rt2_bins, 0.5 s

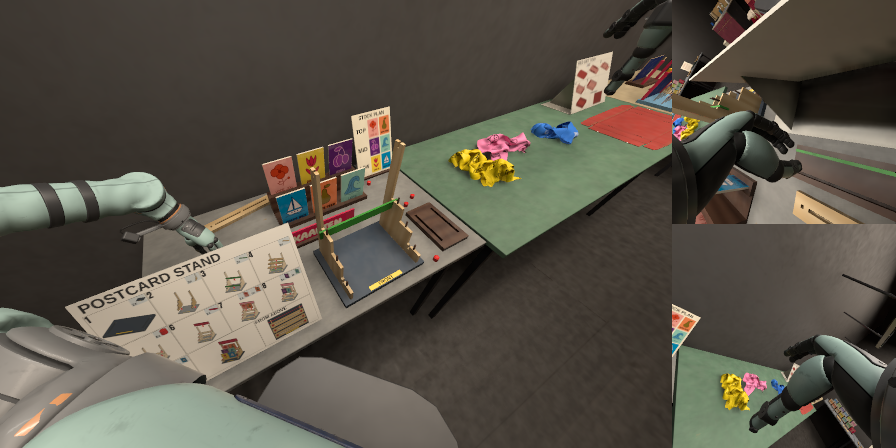R 588 -242 567, 49 0 -87, 87 0 49, 81, tips 13 -10 103, 18 89 104, 3 90 105. L 310 449 164, 1 19 -98, -12 98 18, 18, tips 13 -24 104, 20 -54 105, 6 -55 105. Base. Head 17 46. Camera 92 25 659, 63 20 -75, 30 -96 -1

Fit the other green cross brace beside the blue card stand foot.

0 128 128 128 128 128 128 0 128 128 128 128 128 128 128 128 128 100 149 93 126 132 55 200 128 128 128 128 128 128 128 128 128 128 128 128 128 128
